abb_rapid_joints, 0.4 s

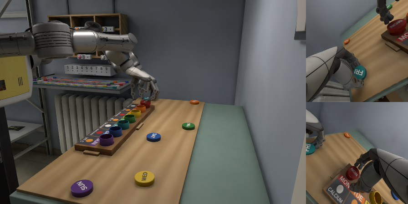R joints 102 0 -77 60 -116 72 -110, 577 306 936, 0 -1 -100, 96 28 0, 56, tips 13 14 134, 26 86 136, 7 86 135, -11 45 63. L joints 58 105 -86 126 46 -34 67, 536 492 885, 0 -1 -100, -100 -4 0, 42, tips 14 -20 134, 25 -79 135, 7 -79 135, -10 -44 70. Torso joints 643. Base. Camera 948 -630 1208, -31 91 -28, 95 32 0
T_ROB_R: MoveAbsJ [102.1,-0.1,-76.7,60.2,-116.2,72.0,-110.1], vmax, fine, tool0;
T_ROB_R: g_MoveTo 55.6;
T_ROB_R: Set_thumb [12.6,14.2,134.4];
T_ROB_R: Set_index [26.1,86.2,135.6];
T_ROB_R: Set_middle [6.9,85.8,135.4];
T_ROB_R: Set_ring [-10.8,45.4,63.1];
T_ROB_L: MoveAbsJ [58.0,104.9,-85.7,126.0,45.6,-33.7,67.5], vmax, fine, tool0;
T_ROB_L: g_MoveTo 42.4;
T_ROB_L: Set_thumb [13.6,-20.1,134.1];
T_ROB_L: Set_index [25.4,-79.0,135.3];
T_ROB_L: Set_middle [6.6,-78.6,135.1];
T_ROB_L: Set_ring [-10.5,-43.6,69.7];
Set_torso [643.1];
Set_base [0.0,0.0,0.0];

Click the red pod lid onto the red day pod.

T_ROB_R: MoveAbsJ [101.9,0.6,-77.9,65.5,-117.1,73.2,-105.5], vmax, fine, tool0;
T_ROB_R: g_MoveTo 56.6;
T_ROB_R: Set_thumb [13.0,14.6,134.4];
T_ROB_R: Set_index [26.0,87.3,135.6];
T_ROB_R: Set_middle [6.8,86.8,135.3];
T_ROB_R: Set_ring [-10.8,43.4,70.1];
T_ROB_L: MoveAbsJ [58.0,104.8,-85.7,125.9,45.7,-33.7,67.4], vmax, fine, tool0;
T_ROB_L: g_MoveTo 26.7;
T_ROB_L: Set_thumb [14.6,-34.4,132.1];
T_ROB_L: Set_index [25.4,-71.0,134.3];
T_ROB_L: Set_middle [6.6,-72.5,134.1];
T_ROB_L: Set_ring [-10.4,-43.6,65.8];
